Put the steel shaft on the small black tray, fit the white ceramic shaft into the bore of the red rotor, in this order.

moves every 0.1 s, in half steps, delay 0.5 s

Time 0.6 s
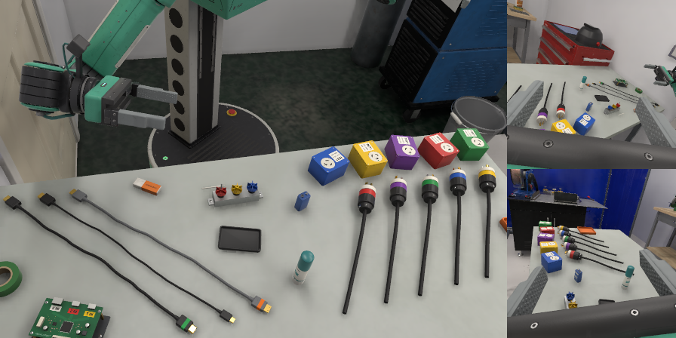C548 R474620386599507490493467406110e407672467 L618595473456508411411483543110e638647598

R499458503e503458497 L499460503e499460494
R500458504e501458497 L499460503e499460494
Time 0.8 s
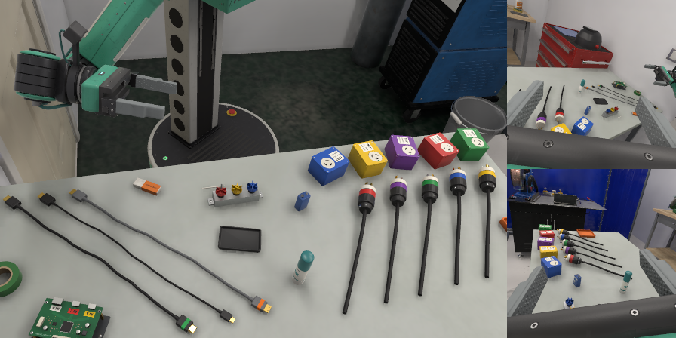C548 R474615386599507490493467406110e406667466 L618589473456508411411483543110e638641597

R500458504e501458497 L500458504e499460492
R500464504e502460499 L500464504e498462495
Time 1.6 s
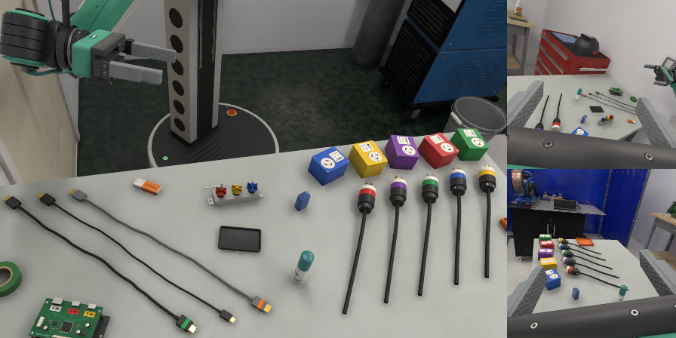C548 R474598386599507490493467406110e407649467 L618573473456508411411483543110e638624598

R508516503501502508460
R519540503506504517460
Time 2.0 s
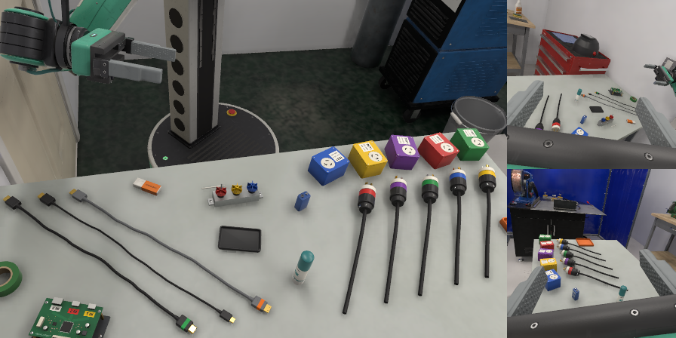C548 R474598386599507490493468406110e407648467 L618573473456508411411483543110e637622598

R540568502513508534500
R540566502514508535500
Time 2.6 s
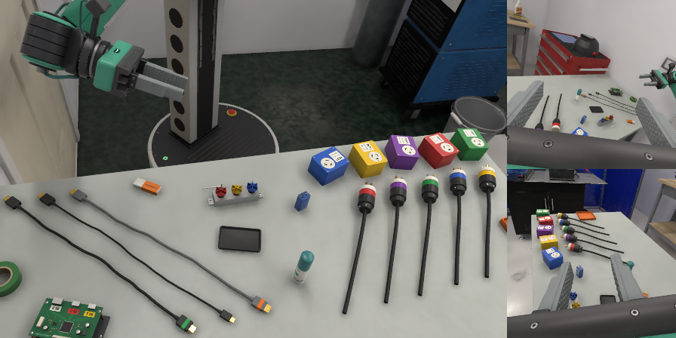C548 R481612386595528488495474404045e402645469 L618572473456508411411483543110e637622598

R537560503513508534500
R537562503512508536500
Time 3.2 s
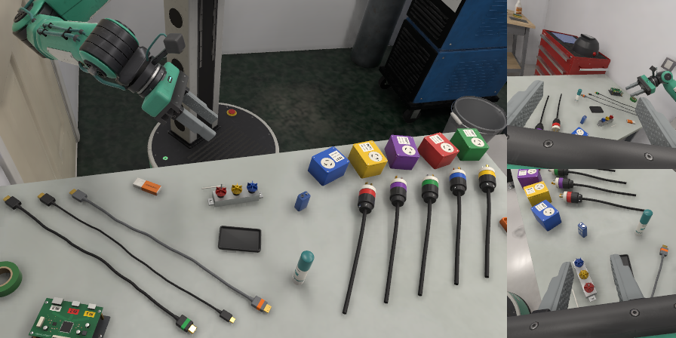C548 R494632385576563487494487401045e395631460 L618572473456508411411483543110e637622598

R504576505510506526500e520454447
R502558504507504521500
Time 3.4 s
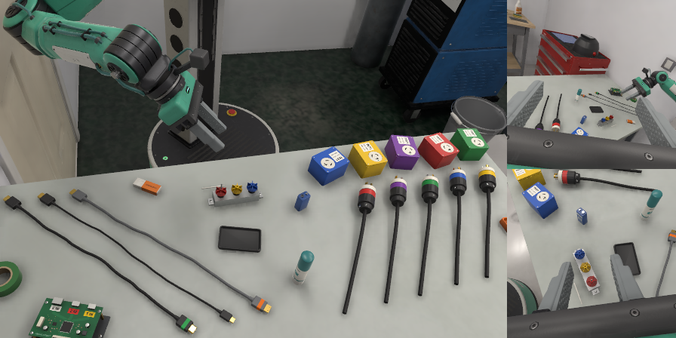C548 R498639385567574488493490401045e395626454 L618572473456508411411483543110e637622598

R500540504505502515500
R498526505502502510500
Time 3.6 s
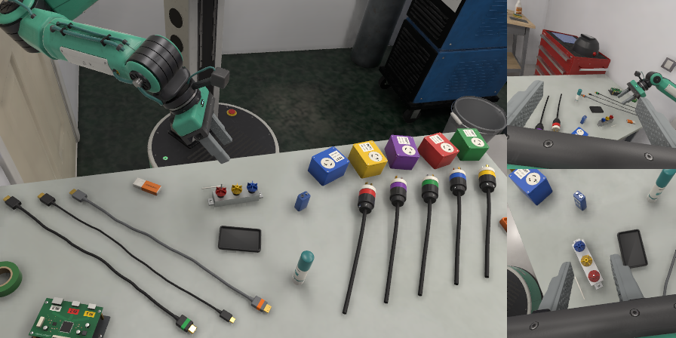C548 R501648386557582490491494401045e395620448 L618573473456508411411483543110e637622598

hold
R499500503
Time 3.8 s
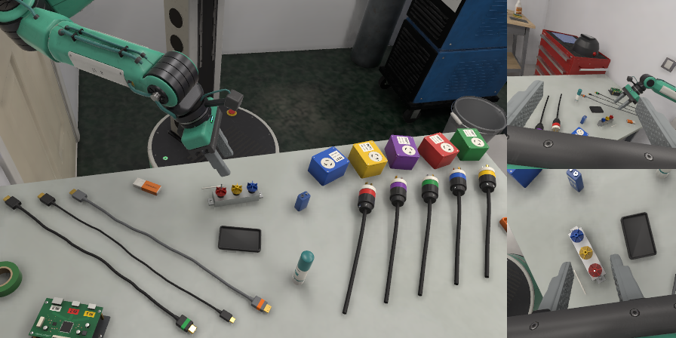C548 R501658386547588493489498401045e397615442 L618572473456508411411483543110e638622598

R499498503500500500500 L499498503
hold
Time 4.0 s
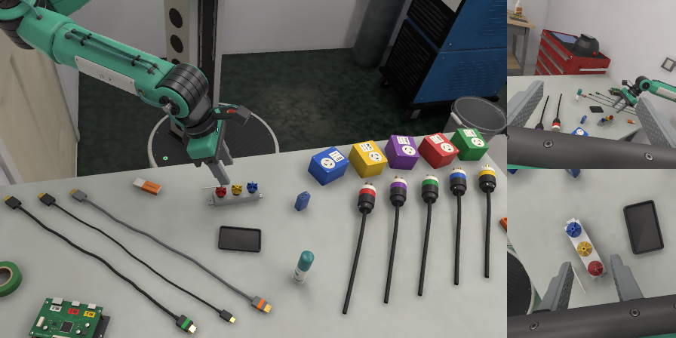C548 R502663386540591494488499401045e399611438 L618573473456508411411483543110e638622598

hold
hold
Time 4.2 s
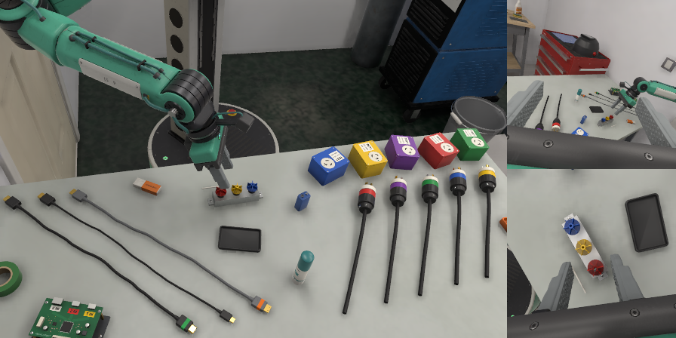C548 R502666386537593495487500401045e400610436 L618572473456508411411483543110e638622598

R498496505
R497494508
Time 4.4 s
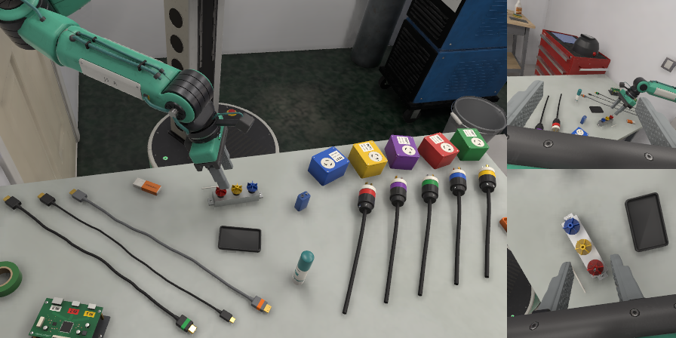C548 R502666386537593495487500401045e400610436 L618572473456508411411483543110e638622598

hold
hold
R499498503
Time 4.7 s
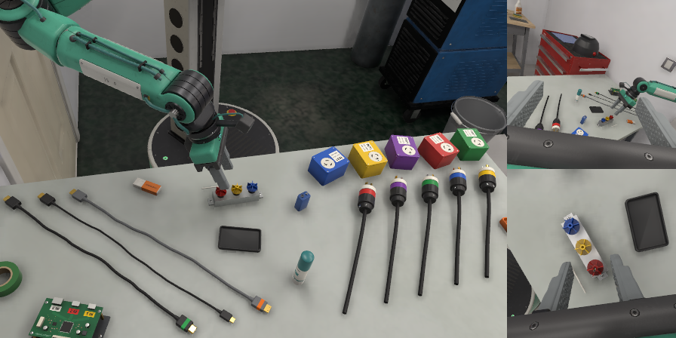C548 R502666386537593495487500401045e400610436 L618572473456508411411483543110e638622598

hold
R499504503500500500470
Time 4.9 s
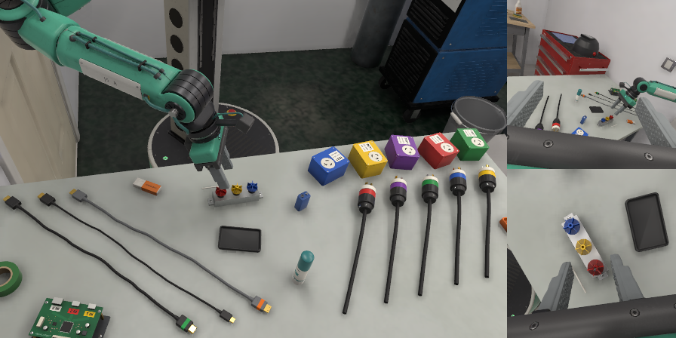C548 R502666386537593495487500401045e400610436 L618572473456508411411483543110e638622598

R498516501
R497526499
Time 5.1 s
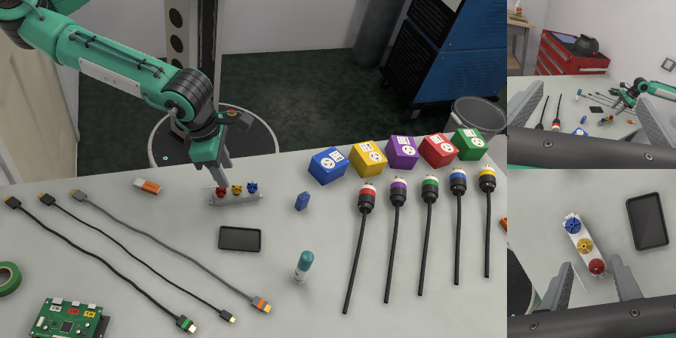C548 R501666386537593495487500401045e400610436 L618572473456508411411483543110e638622598

R497528499
R498522501
R499512503
R497506503
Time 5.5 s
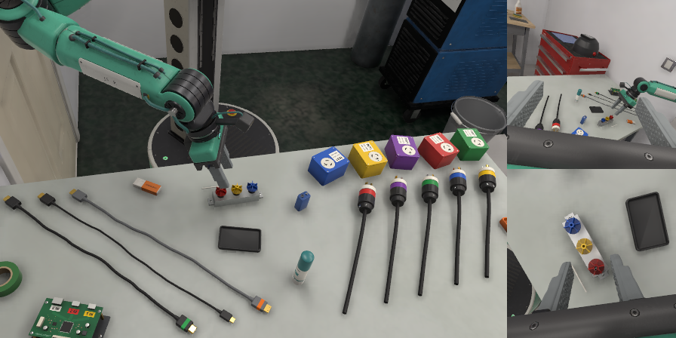C548 R501666386537593495487500401045e400610436 L618572473456508411411483543110e638622598

hold
hold
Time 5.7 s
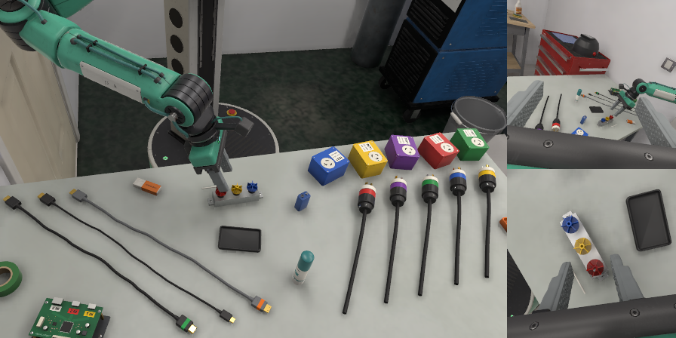C548 R501669386537593495487500401045e401611436 L618572473456508411411483543110e638622598

hold
R500498504500500500486
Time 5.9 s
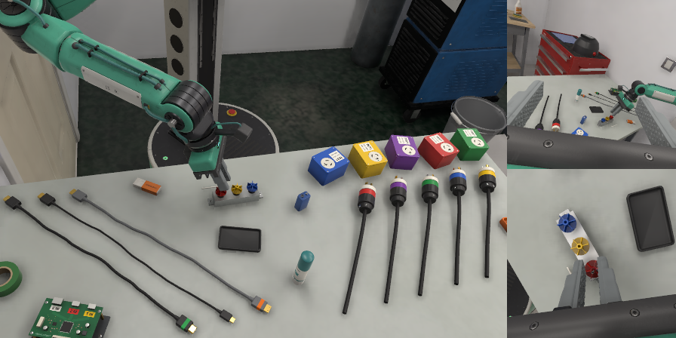C548 R501672385537593495487500401015e401612437 L618572473456508411411483543110e638622598

hold
hold
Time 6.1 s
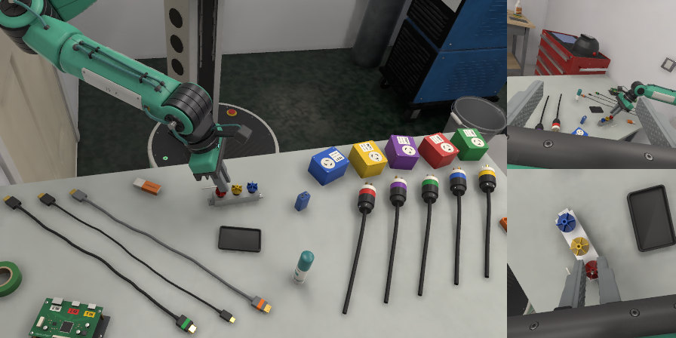C548 R501673385537593495487500401015e401613437 L618572473456508411411483543110e638622598

hold
R499496503
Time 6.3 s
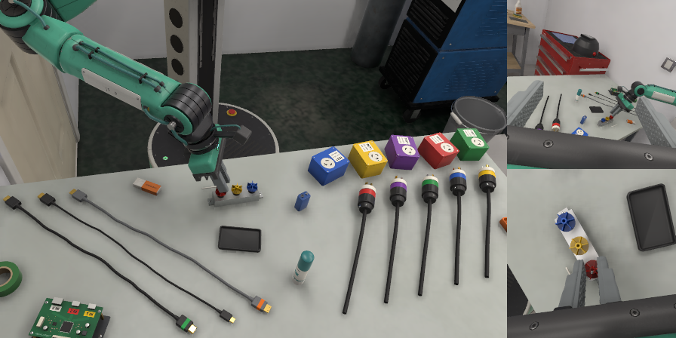C548 R501673385537593495487500401015e401613437 L618572473456508411411483543110e638622598

R499490503
R499484503
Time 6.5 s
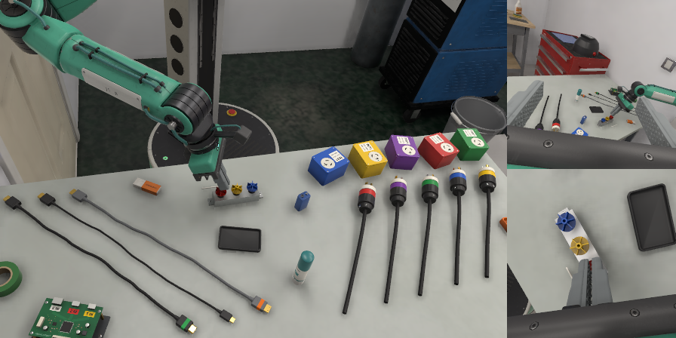C548 R501673386537593495487500401003e401613437 L618572473456508411411483543110e638622598

R499480503
R499478503
R499476503
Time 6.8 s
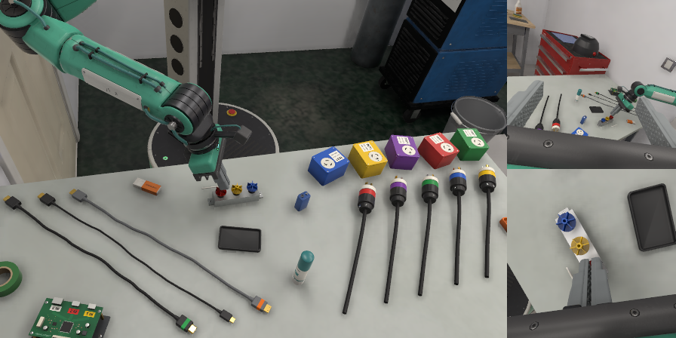C548 R501673386537593495487500401002e401613437 L618572473456508411411483543110e638622598

R499474503
R500472504
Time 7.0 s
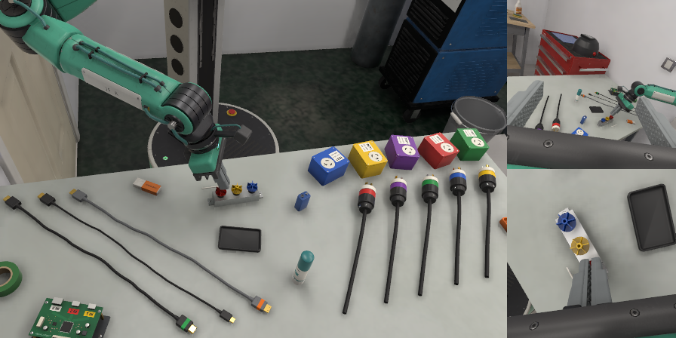C548 R501672386537593495487500401002e401613437 L618572473456508411411483543110e638622598

R500472504
R497470503
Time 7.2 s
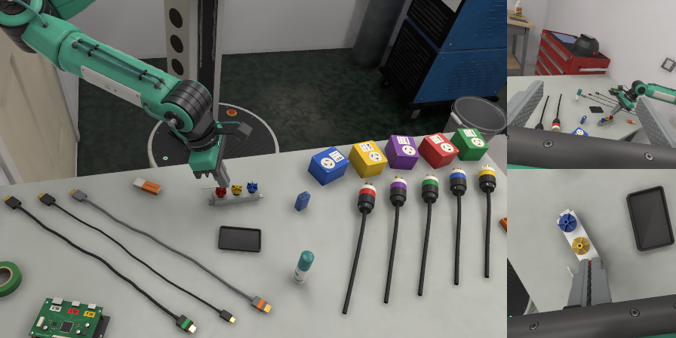C548 R501671386537593495487500401002e401612437 L618572473456508411411483543110e638622598

R497474503
R500484504
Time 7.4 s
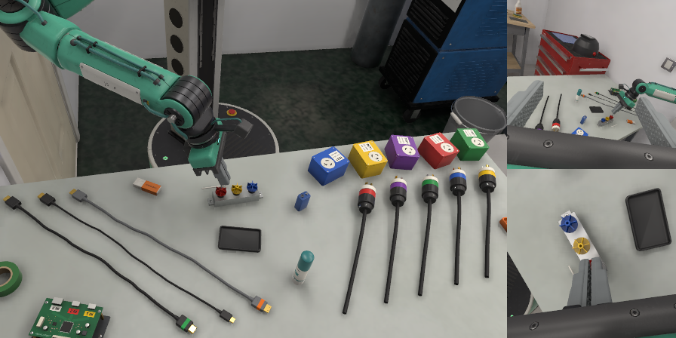C548 R501668385537593495487500401002e400611436 L618572473456508411411483543110e638622598

hold
hold
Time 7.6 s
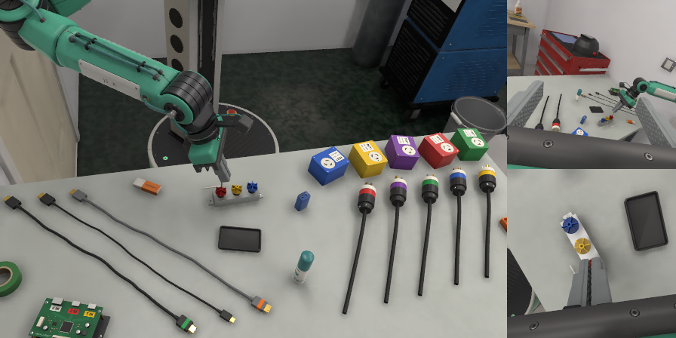C548 R501665386537593495487500401002e400610436 L618572473456508411411483543110e638622598

hold
R504492489499498492500
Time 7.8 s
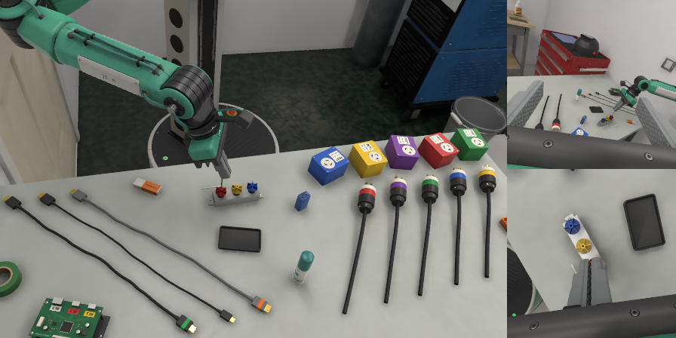C548 R501663385537593495487500401002e400609436 L618572473456508411411483543110e638622598

R512490473499498483500
R519498459498498477500
